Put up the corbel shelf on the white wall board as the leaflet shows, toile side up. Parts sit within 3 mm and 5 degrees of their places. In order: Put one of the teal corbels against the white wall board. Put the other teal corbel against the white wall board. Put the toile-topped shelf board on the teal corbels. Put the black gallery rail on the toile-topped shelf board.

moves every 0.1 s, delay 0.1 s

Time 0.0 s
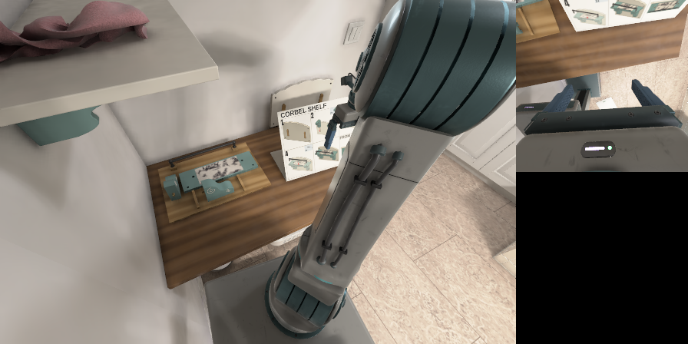C550 R566615370500600500595500532110e536525295 E482550

hold
E506501
E522503
E546506
E574509
E601512
E627515
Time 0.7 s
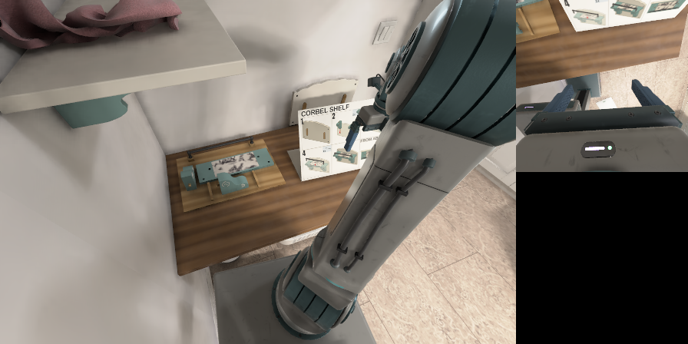C552 R591615355500600500599500513110e547524287 E493552

E648518
E666520
E677522
E684522
E685522
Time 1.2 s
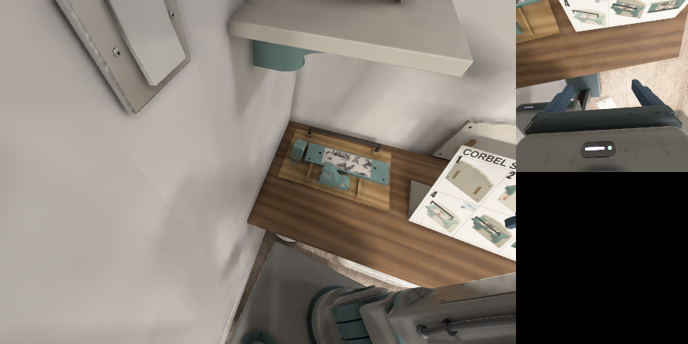C556 R650613268500600500584500446110e573523244 E532557

E680522
E669521
E653519
E632516
E608513
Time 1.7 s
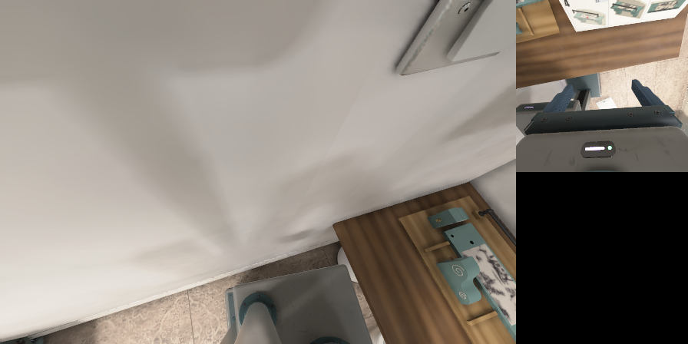C563 R622611137500600500509500400110e555521183 E585563

E580509
E550506
hold
hold
hold
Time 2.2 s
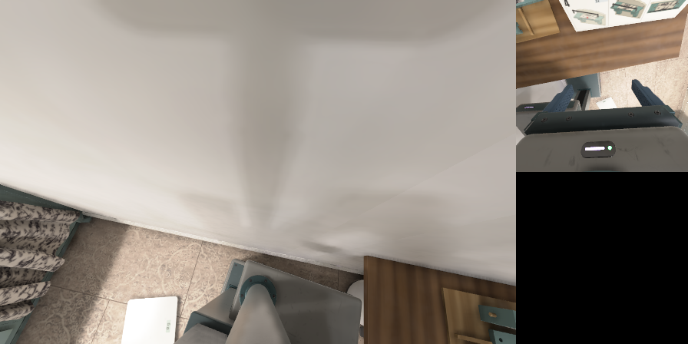C566 R572610096500600500468500405110e530520165 E609566

hold
hold
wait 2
B495500506
B485500519
B472499538
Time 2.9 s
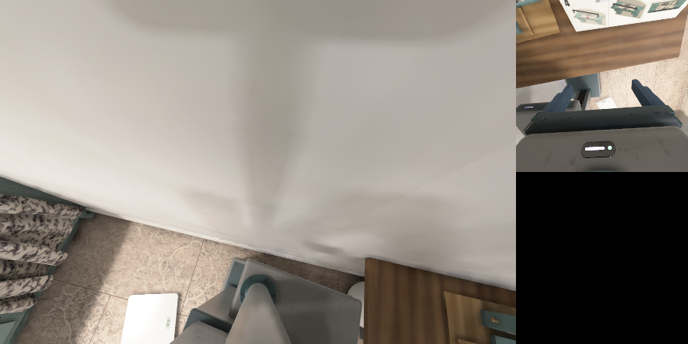C566 R571610096500600500467500405110e530520165 E609566

R499499502 B461498555
B452497566
B446496572
B443496575
B444496574
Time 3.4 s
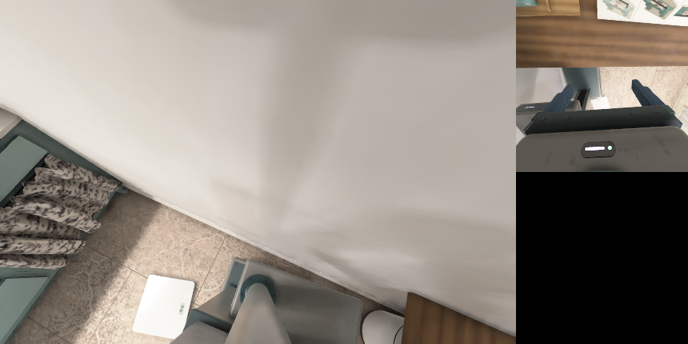C566 R572610096500600500467500405110e532520164 E609566

B448497568
B455497559
B465498546
B477499531
B489499512
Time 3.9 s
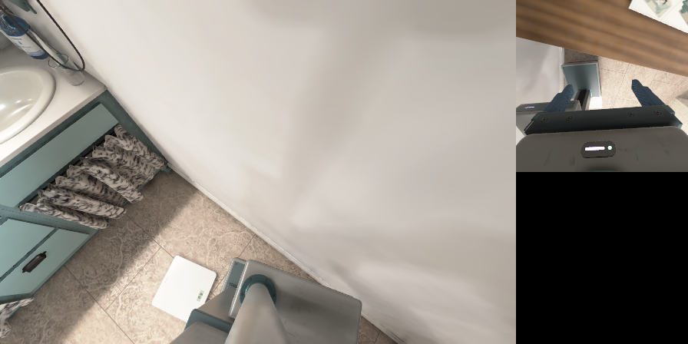C566 R572610096500600500467500405110e531520164 E609566

R500501498 B499499498
B504499488
R500500499 B506499479
B507499471
B509499461
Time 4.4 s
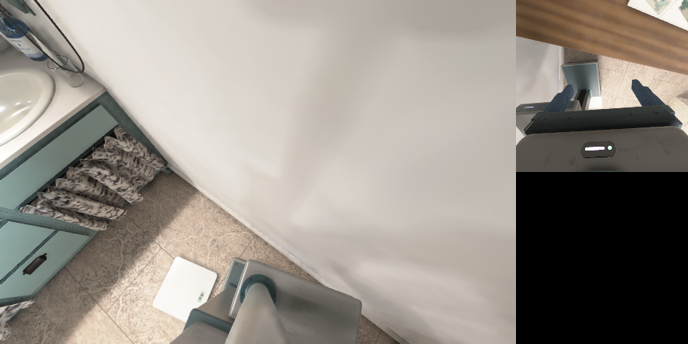C566 R571610095500600500467500405110e530520165 E609566

R500500499 B511499453
B513499445
R499500499 B514499439
R499500500 B516498433
B517498427
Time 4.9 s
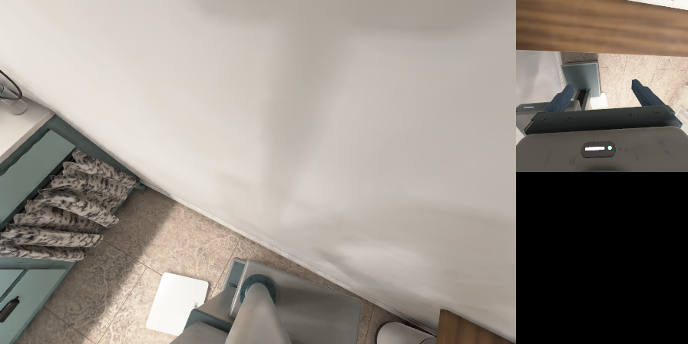C566 R571610095500600500467500405110e530520166 E609566

B519498422
B519498420
B520498417
B520498414
B520498413
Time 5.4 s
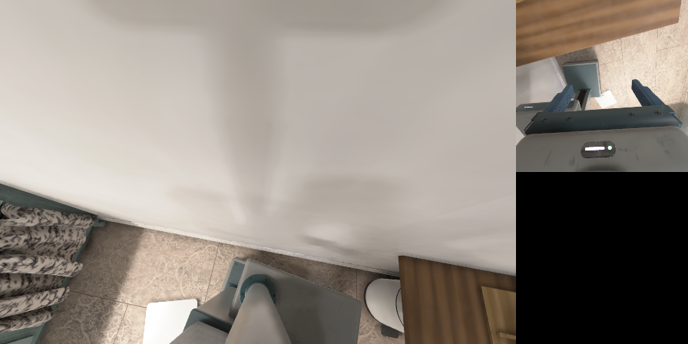C566 R571610095500600500467500405110e530520166 E609566

B520498413
B520498415
B520498416
B519498419
B518498424
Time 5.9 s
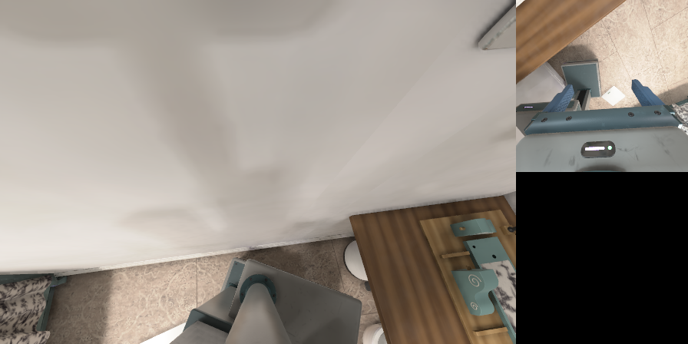C566 R571610095500600500467500405110e530520166 E609566

B516498429
B515498435
B513498441
B512498448
B510498457
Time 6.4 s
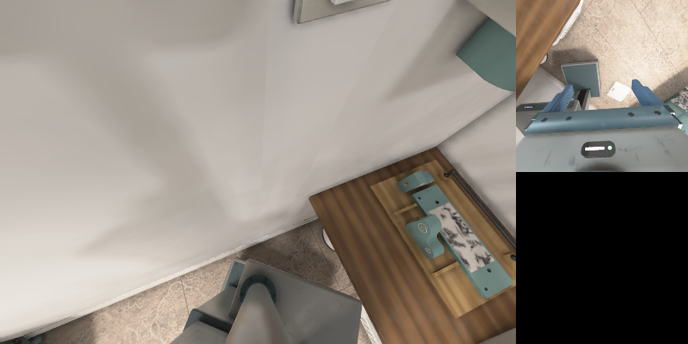C566 R571610095500600500467500405110e530520166 E609566

B508498465
B505498474
R500500501 B503498482
B502498489
R501500501 B508498488
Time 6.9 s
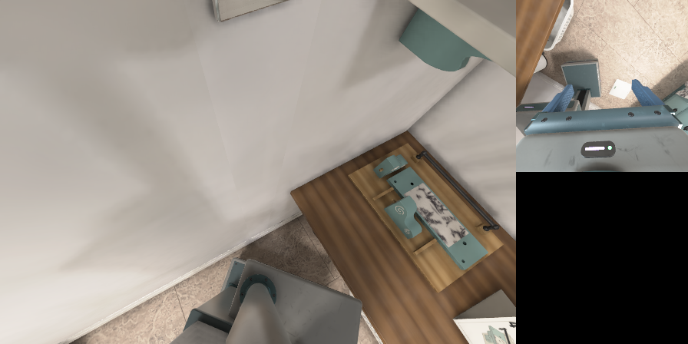C566 R571610095500600500467500405110e530520165 E609566

B521498477
R501500499 B538497464
B551497459
B558497456
R500500499 B559498454
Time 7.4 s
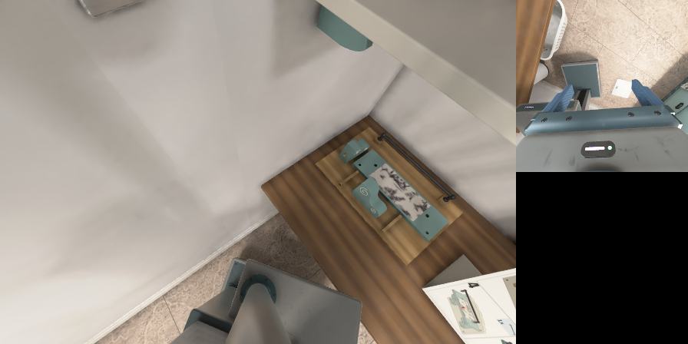C566 R571610096500600500467500405110e530520165 E609566

B554498457
B544499465
B529500478
hold
R499499502
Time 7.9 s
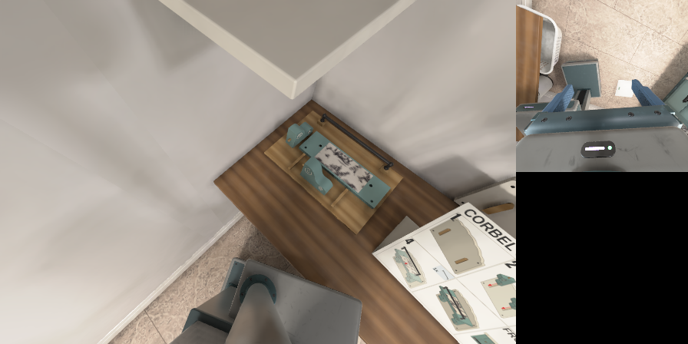C566 R571610095500600500467500405110e529520166 E609566

hold
hold
hold
hold
hold
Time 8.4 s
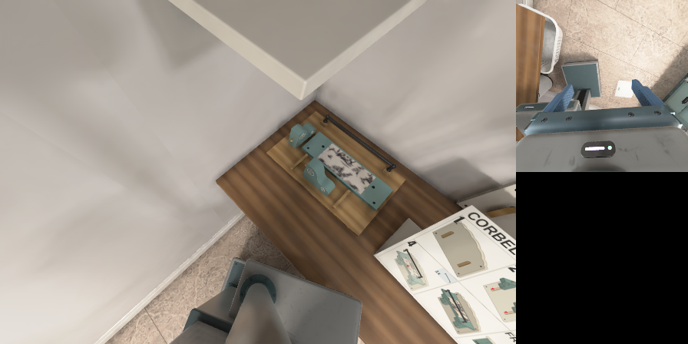C566 R571610096500600500467500405110e530520165 E609566

hold
hold
hold
E497499
E481495
E452488
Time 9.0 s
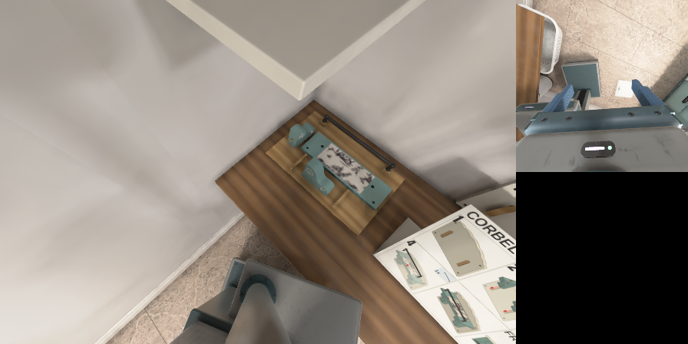C566 R572610096500600500468500405110e530520165 E609566

E417478
E385470
E362464
E353462
E358463
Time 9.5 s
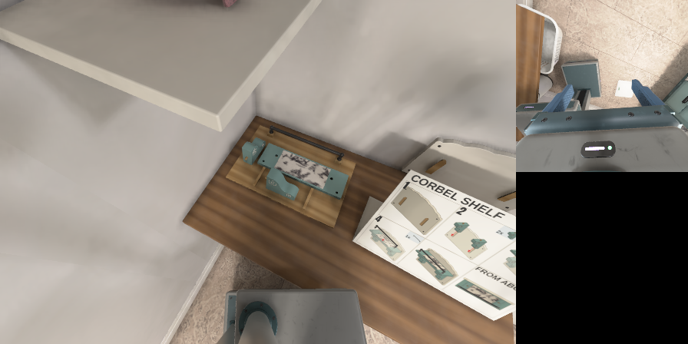C560 R620612134500600500508500400110e554522181 E586560

E378468
E409476
hold
hold
hold
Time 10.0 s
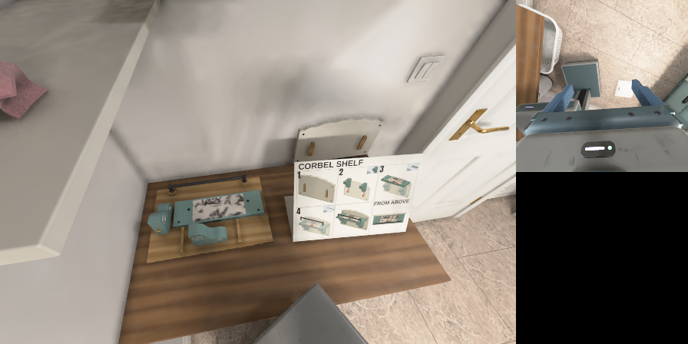C551 R654615216500600500562500422110e573525219 E551551

hold
hold
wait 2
R494501503500498500460
R487503507500495500460
R475505514500491499460
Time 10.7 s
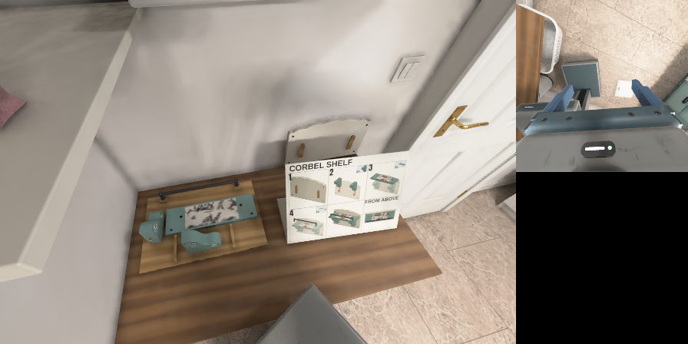C550 R654615221500600500565500424109e573525221 E550550

R465507522500487498481
R455508532500483498500
R449509541500480499500
R448509548500478499500
R450509551500478499500
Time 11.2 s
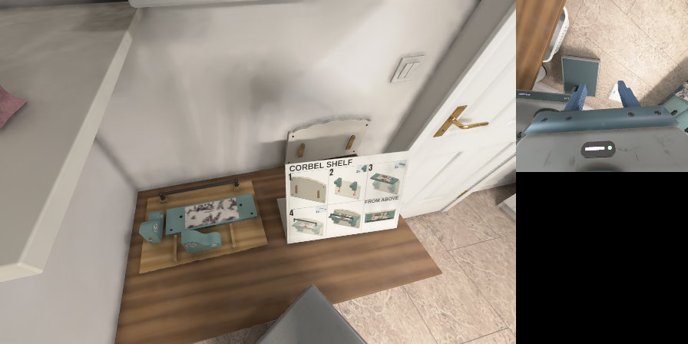C550 R636619234502600500582498442059e557522225 E550550

R451508552500479499500
R453508554500480500500
R453508555500480500500
R454508555500480500500
R453508555500479499500e490501501
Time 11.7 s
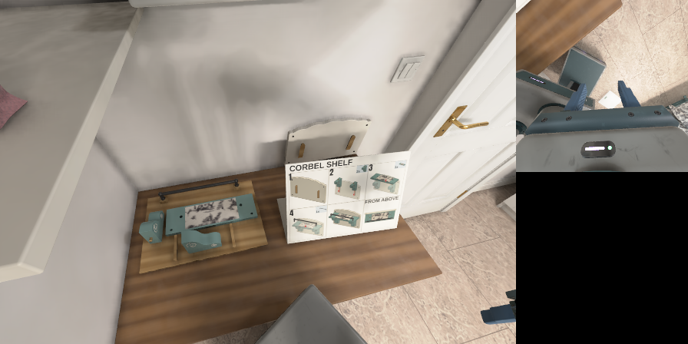C550 R611624260504600500597496476059e541522226 E550550

R453508555500479499500e497500503
R452509554500480500500e505500504
R450510553500480500500
R448510551500479500500
R446510550499479499500
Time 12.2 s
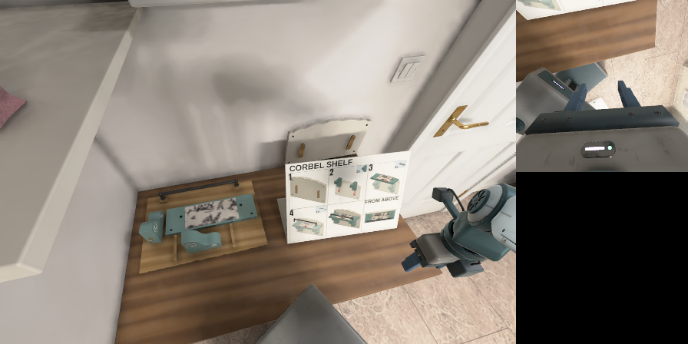C550 R587628287506600500599494511059e540522227 E550550

R445511547499479499500
R443512544499479499500
R440514540499478500500
R438515537499478499500
R436516532499478499500
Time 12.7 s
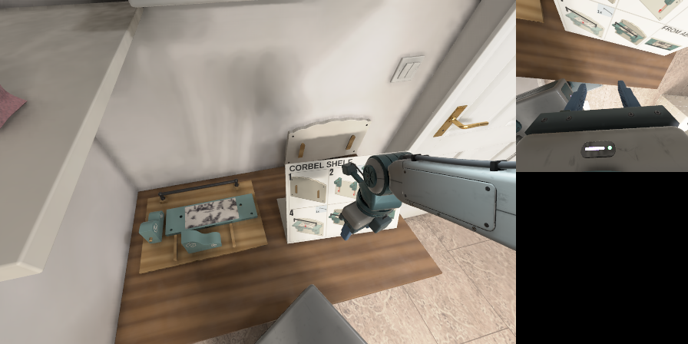C550 R560634309509600500588492547059e560524239 E550550

R434516527499478498500
R433516522499478498500
R433517519498478498500
R432518514498479497500e484527555
R432518510498479497500
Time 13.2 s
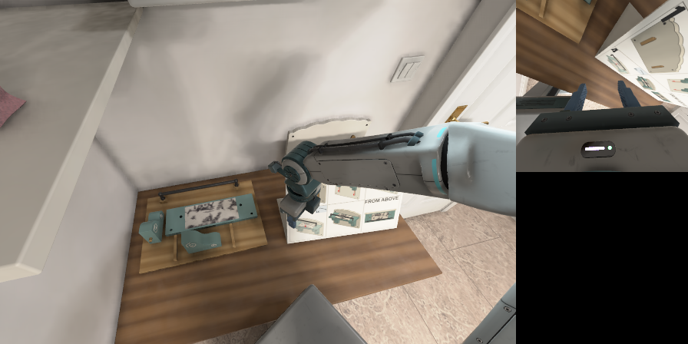C550 R527642322512599502563491577059e566534267 E550550

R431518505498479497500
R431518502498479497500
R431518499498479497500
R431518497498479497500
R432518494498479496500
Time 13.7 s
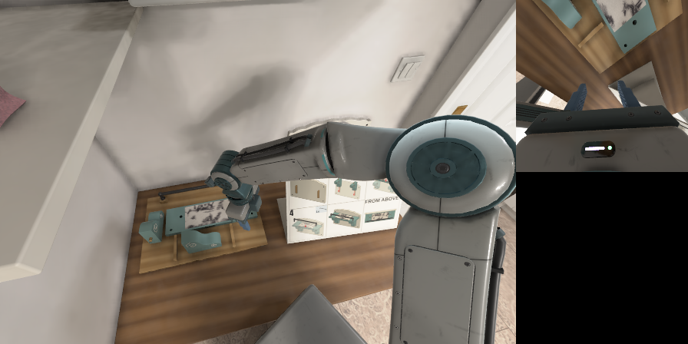C550 R488651325518598503527492596059e543552292 E550550

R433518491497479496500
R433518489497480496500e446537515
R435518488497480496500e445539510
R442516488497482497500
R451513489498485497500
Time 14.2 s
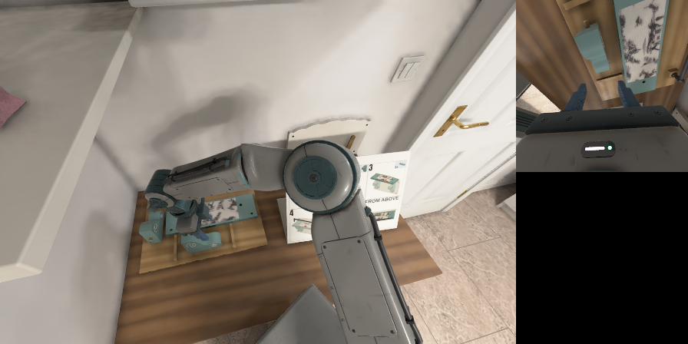C550 R455660321524597505491498600059e516571299 E550550

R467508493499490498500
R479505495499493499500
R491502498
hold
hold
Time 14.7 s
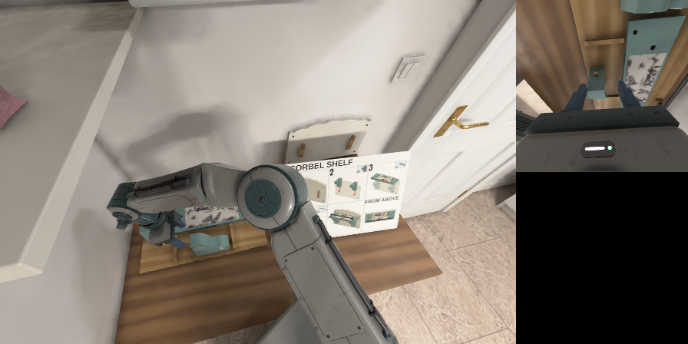C550 R442664318525597505477501597059e506577297 E550550

hold
hold
R504495498
R509490497
R514487496
R518490496
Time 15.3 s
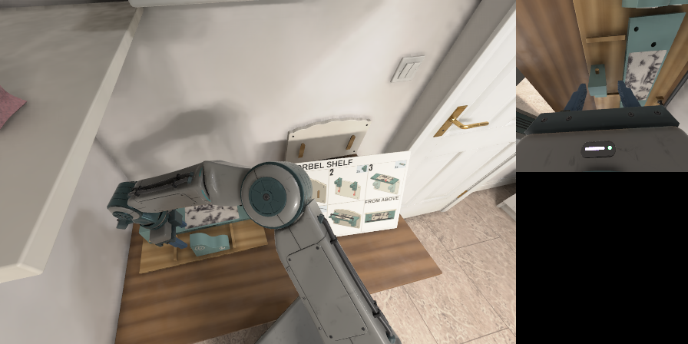C550 R444661317525597506477500597059e508575297 E550550

R516499497
R513507499
R507507500
hold
hold
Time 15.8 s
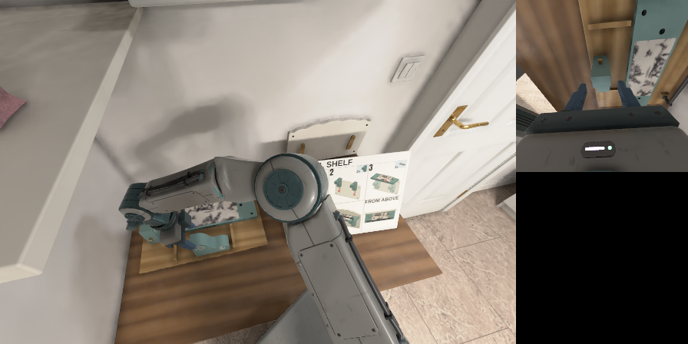C550 R450662316525597506477500597059e513571298 E550550

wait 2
R502506500
R504513500
R507524501500500499500e500512507
R509531501e499516509
R510536501e499517509
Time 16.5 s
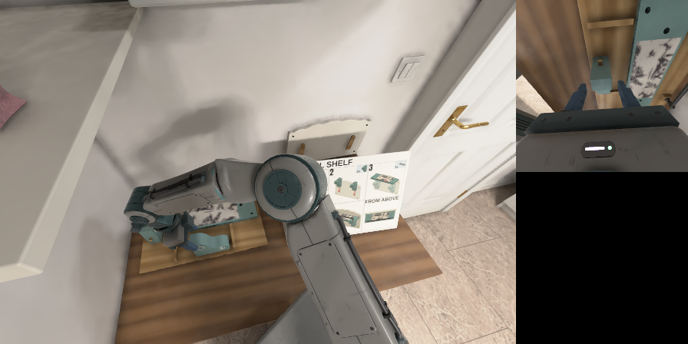C550 R451667317526596506477500597059e513573299 E550550

R509533501e499514507
R507526501501500500500e499512506
R505517500501500500460
R503509500500500500460
R501504500500500500460
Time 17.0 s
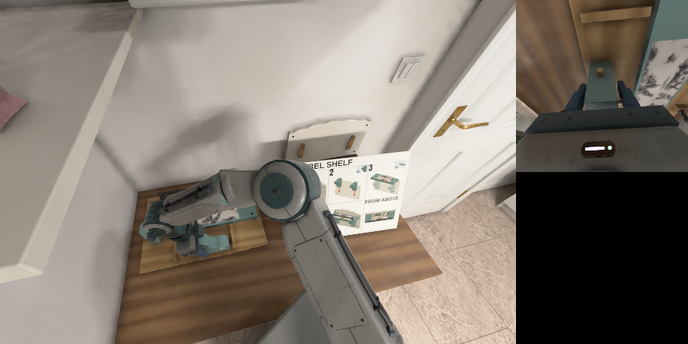C550 R455682317526596506477500597044e513580302 E550550

R501503500500500500490
R501503500500500500490
R501503500500500500490
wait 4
R501498501500499500500
R500494501500497500500
R497490502500490500500
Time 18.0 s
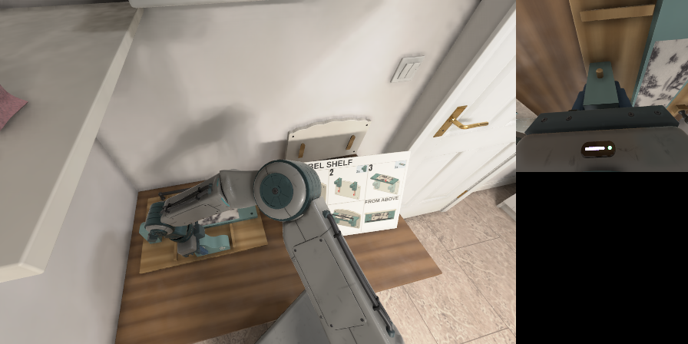C550 R456681317526596507477500597040e513580302 E550550

R494490502500483500500
R492493502500477500500
R491498503499474500500
R491502503500475500500
R493507503500479500500
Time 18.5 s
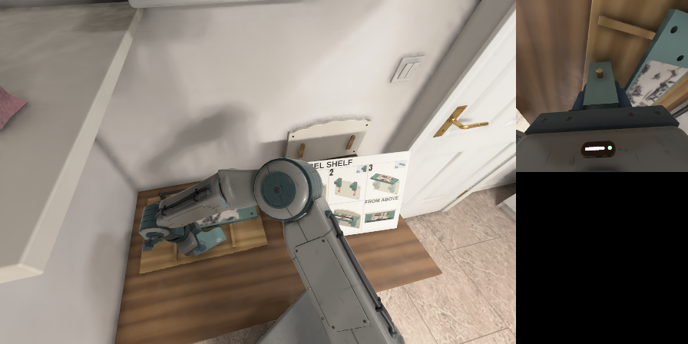C550 R452679319522596515445500583040e513578302 E550550

R496509501500487500500
R498510500500494500500
R500506500
R500504500
hold
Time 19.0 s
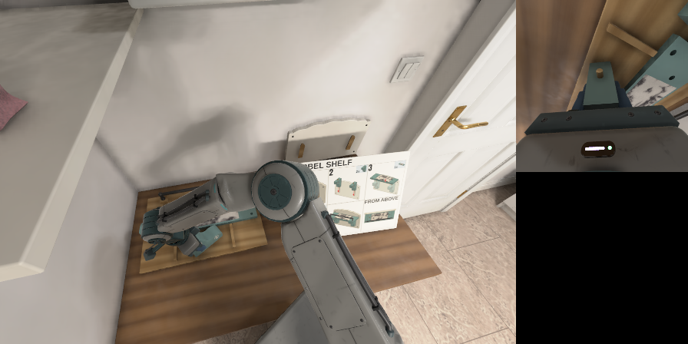C550 R450682320520596519432499573040e512580302 E550550

hold
R500504500499500500516
hold
hold
hold
R501499500502501498500
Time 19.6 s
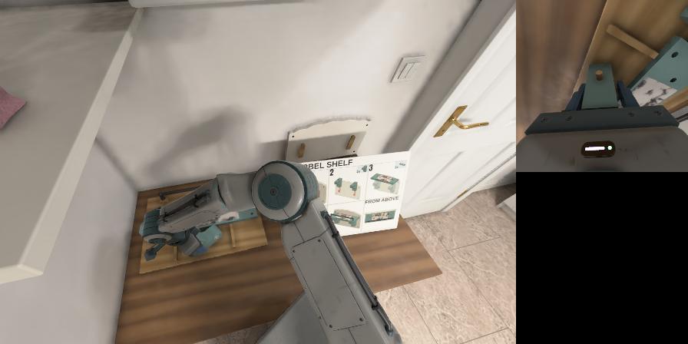C550 R450683319519596518432500573056e512580302 E550550

R502500501506500494500e488503495
R502501502511500488500
R503502502517500482500
R504502503521500478500
R504502503523499476500
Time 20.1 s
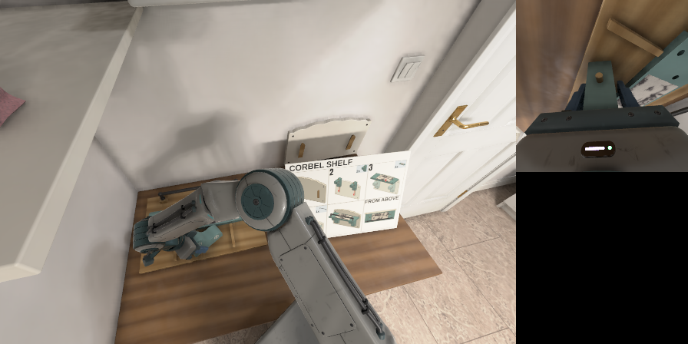C550 R451683320537586534432500574056e498583295 E550550

R504500504523499475500
R503499503523499475500
R502499502520499479500
R501499501514500486500
R501499501508500492460
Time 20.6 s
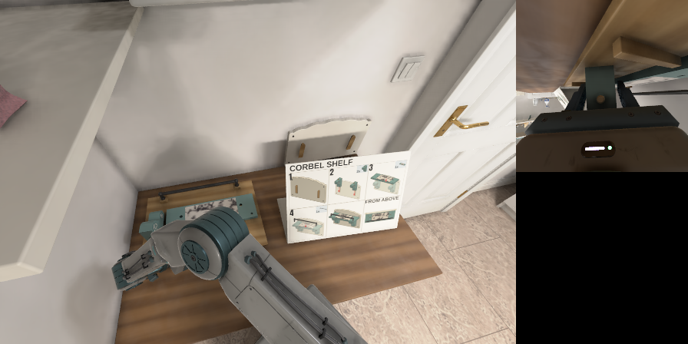C550 R453684322564549559432501573056e478597282 E550550

R501499500504500495460
R501500500502500497460
R500500500501500499490
R500501500500500500490
R500501500500500500490
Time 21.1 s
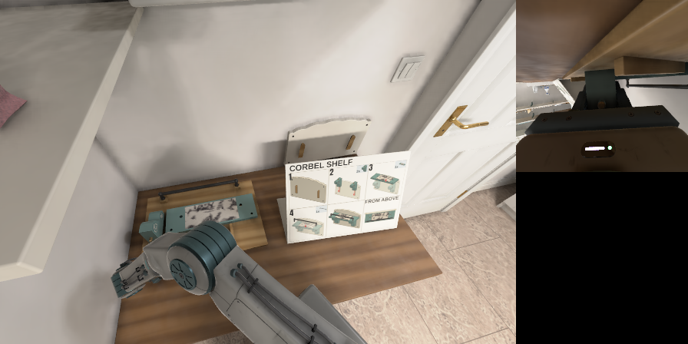C550 R453683322567541562432500573040e476599281 E550550

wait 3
R500494500e504496503
R501486500
R502475502500500501500
R503468505501501503500
R509465516504504509500
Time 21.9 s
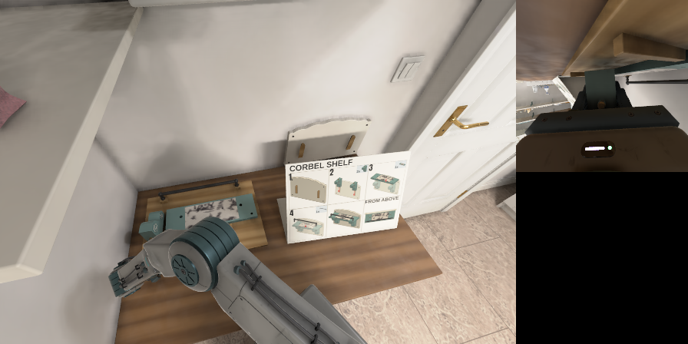C550 R453678322567541562432500573040e478595281 E550550

R518465528506508516500
R527466540509511523500
R533467547510514528500e549458521
R537470550511516530500e554461520
R540473550510518530500
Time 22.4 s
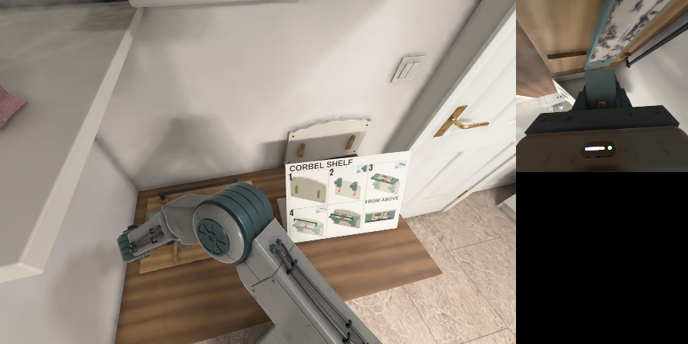C550 R465660340559556558451468581040e500572290 E550550

R541475549510519530500
R542477548509520530500
R545479547508521530500
R546480545508522530500
R548481544507523529500
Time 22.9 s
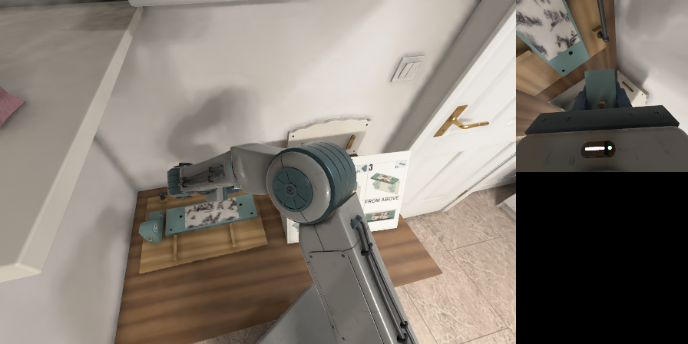C550 R484649362545573551499443582040e521560294 E550550

R550483542506523529500e552489504
R553485540505523528500e553493504
R555486538504524528500
R557487536503524528500
R559489534502524528500
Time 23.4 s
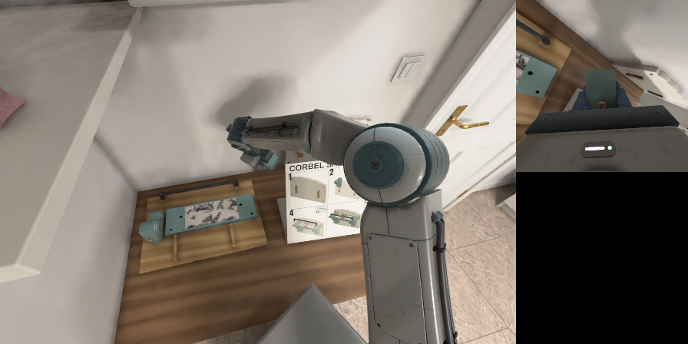C550 R510641383524586544559450564040e546555295 E550550

R560492531502523528500
R559493528501522526500
R552495522500519523500
R543496517499515519500
R529498511499510513500
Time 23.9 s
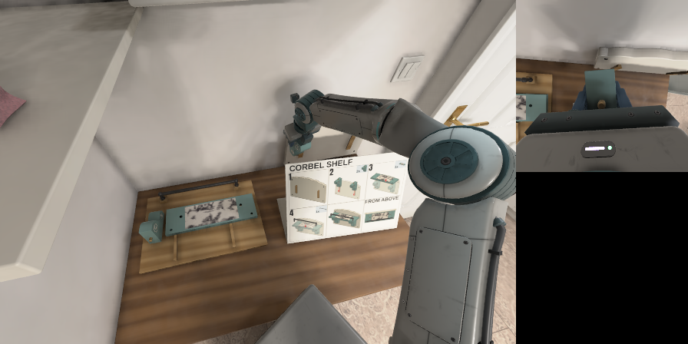C550 R539637398499591542594486532040e570559296 E550550

R518498507499507508500
R508499503
hold
hold
hold
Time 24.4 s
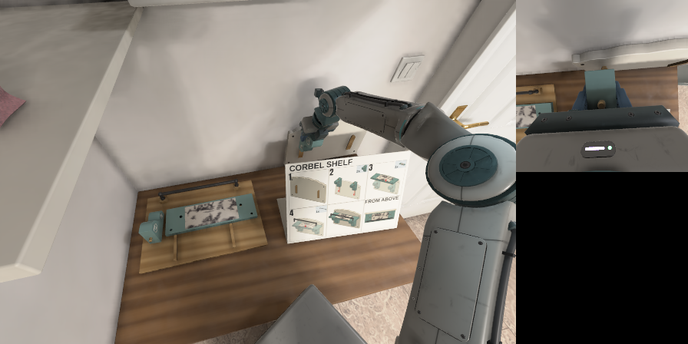C550 R548636401491591541598500522040e578562296 E550550

hold
R500499506
R500499512501500500500e501511508
R500501516501500501500e500515511
R501503516502500501500
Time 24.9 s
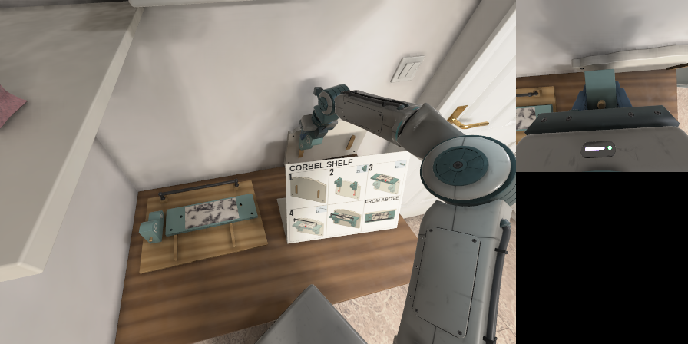C550 R548637404491591541598499522040e578565298 E550550

R500506511501500500500
R500511505
R500517501499500500500
R500524501497500500500
R499529501497500499500
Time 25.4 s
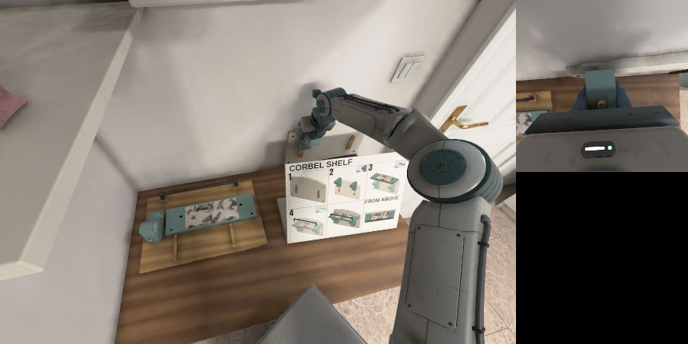C550 R548642408491591541598500522040e577570302 E550550

R499533501497500499500
R499538501
R499539501
R499533501
R499524500
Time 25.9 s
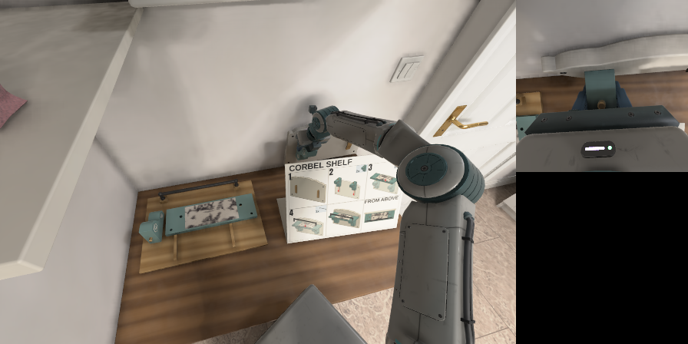C550 R548657408491591541598500522040e577576305 E550550

R499513500
hold
hold
R499503501498499499518
R499502500
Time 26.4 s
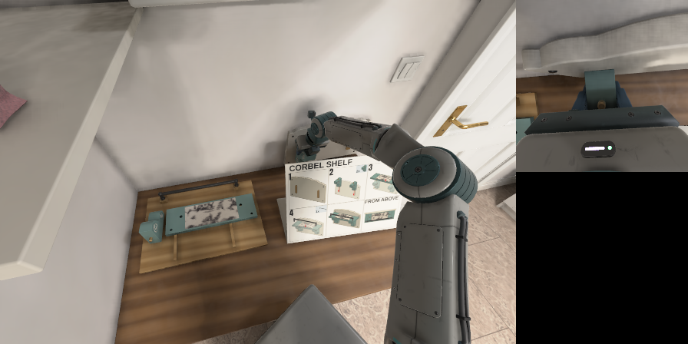C550 R548661408491591540598500522042e576578306 E550550

R500501500499500500500
hold
hold
hold
hold
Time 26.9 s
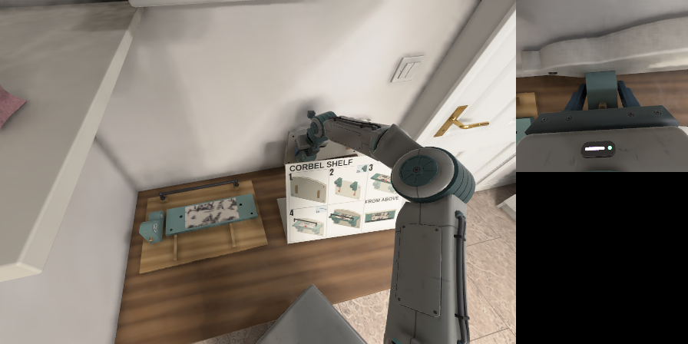C550 R548662408491592539598500522058e576579307 E550550

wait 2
R500493500
R500484500
R500471500
R499462499500499499500e501486493
R492458495501495498500
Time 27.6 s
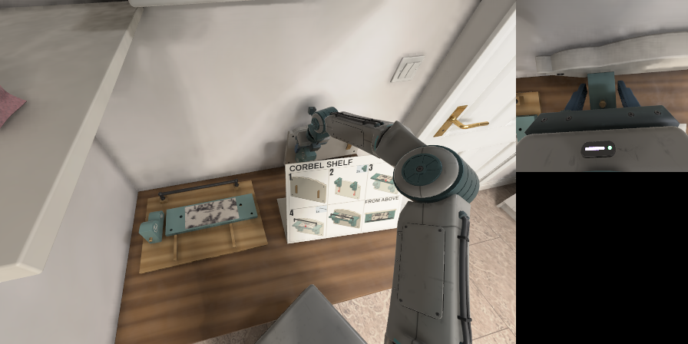C550 R548656408491592539598500522058e576576305 E550550

R483462489502490496500
R467468479504482492500
R454472472506475489500
R445479466508470486500
R443485464509468485500e483470481
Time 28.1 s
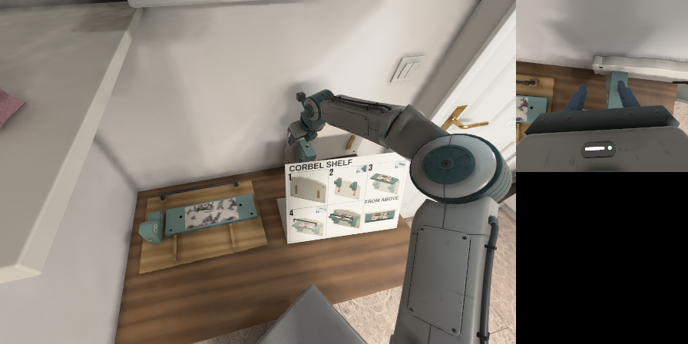C550 R534637399491590543586485548058e572560296 E550550

R441490463509468484500e480474483
R441493463508468483500e476478486
R441497462508469482500e472481487
R441501462509469482500
R441503463509469482500
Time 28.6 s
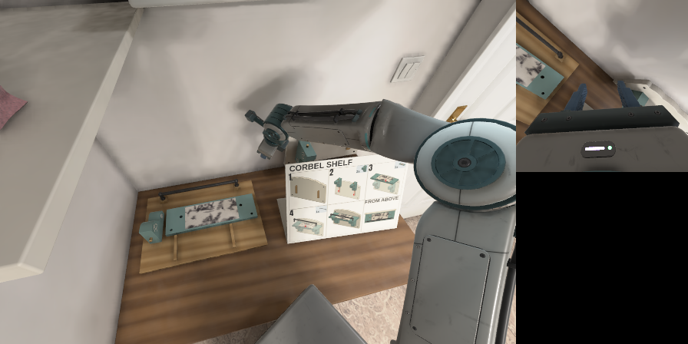C550 R504634380492585552540455580058e559548289 E550550

R442505463509469481500
R442508463509470480500
R443510463509471480500e465499498
R443511463510471479500e464503500
R444514463510471478500e462507501
